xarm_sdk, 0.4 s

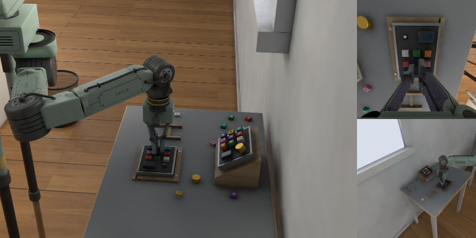R 599 -184 851, 0 1 -100, -99 11 0, 7. Base. Camera 603 -1417 1694, 4 85 -52, 100 -3 2
arm.set_servo_cartesian([599.4, -184.1, 850.6, -180.0, 0.4, -96.3])
arm.set_gripper_position(53)
base.move(0.0, 0.0, 0.0)

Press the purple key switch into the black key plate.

arm.set_servo_cartesian([599.5, -184.0, 843.3, -180.0, 0.4, -96.3])
arm.set_gripper_position(62)
base.move(-0.1, 0.0, 0.0)
